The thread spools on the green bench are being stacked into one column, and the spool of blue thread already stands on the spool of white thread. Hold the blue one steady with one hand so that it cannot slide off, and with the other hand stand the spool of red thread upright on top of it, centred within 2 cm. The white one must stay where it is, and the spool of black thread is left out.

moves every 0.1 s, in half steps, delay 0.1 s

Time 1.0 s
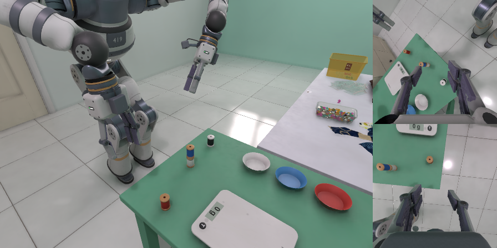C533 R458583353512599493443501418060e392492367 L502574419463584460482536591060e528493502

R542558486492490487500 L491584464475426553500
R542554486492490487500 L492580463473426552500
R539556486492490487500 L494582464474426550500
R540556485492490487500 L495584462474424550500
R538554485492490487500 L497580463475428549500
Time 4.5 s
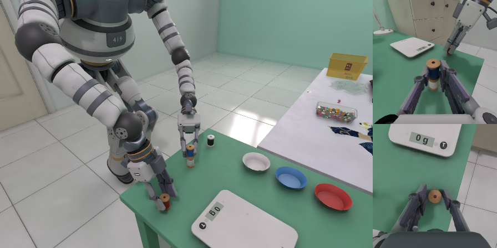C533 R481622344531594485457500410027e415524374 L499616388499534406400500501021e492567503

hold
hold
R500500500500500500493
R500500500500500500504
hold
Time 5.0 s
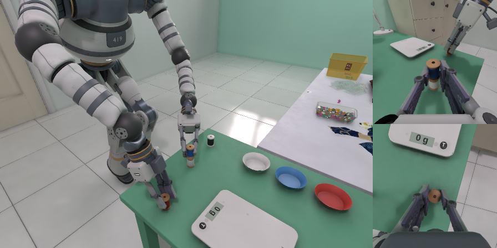C533 R481622344531594485457500410025e415524374 L499616388499534406400500501021e492567502

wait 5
R502480501
R503458507
R511436520502500501500
R518426537e495438487
R525428555
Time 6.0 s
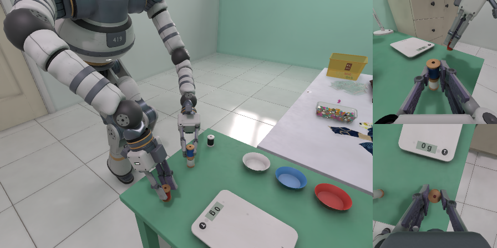C533 R482612347531594485457500410025e414517372 L499616388499534406400500501021e492567503

R532434569
R538448581
R541458588e534466514
R542470593
R543478594
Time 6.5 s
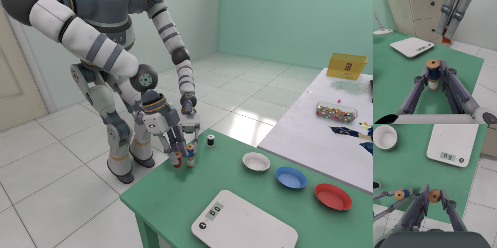C533 R491598365531594485457500410025e419504372 L499616388499534406400500501021e492567503

R540488585
R536496574
R526500557
R517502542e520506514
R509502521
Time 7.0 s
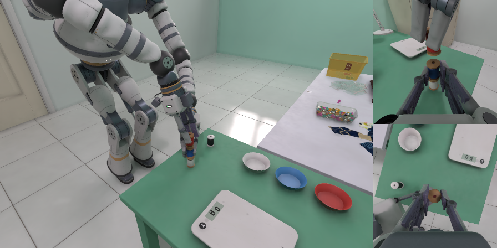C533 R500596384531594485457500410025e430501379 L499616388499534406400500501021e492567503

hold
hold
R500498500
hold
hold
R499510502
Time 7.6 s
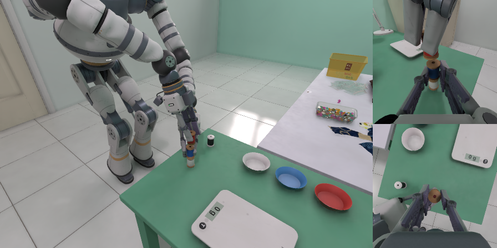C533 R501596386531594485457500410025e431501380 L499616388499534406400500501021e492567503

R497518500
R497518500
R498514499
R500510500
R500506500
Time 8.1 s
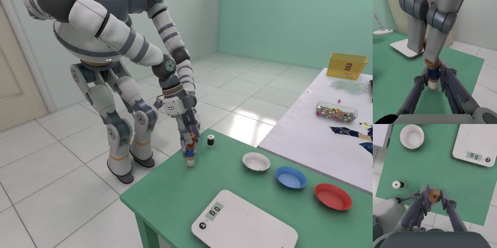C533 R500600386531594485457500410025e432503380 L499616388499534406400500501021e492567503

hold
hold
R500500500
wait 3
R500500500500500500524
hold
hold
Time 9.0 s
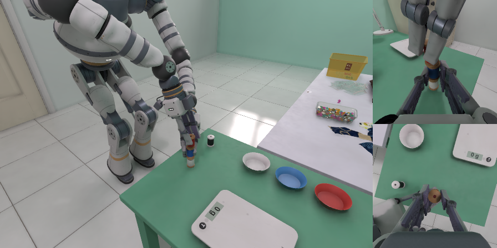C533 R500600386531594485457500410025e432504380 L499616388499534406400500501021e492567503

hold
hold
hold
R499496502
R493482503
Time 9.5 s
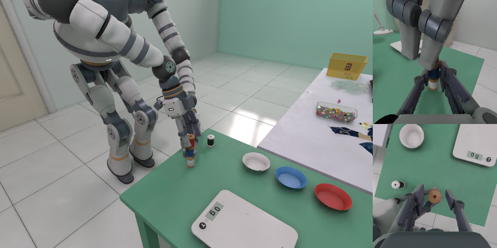C533 R500600386531594485457500410050e432504380 L499616388499534406400500501021e492567503

R487464505500502500514 L500500500500500500539
R480442508
R477428511502500501500
R477428511
R480438511e474460491
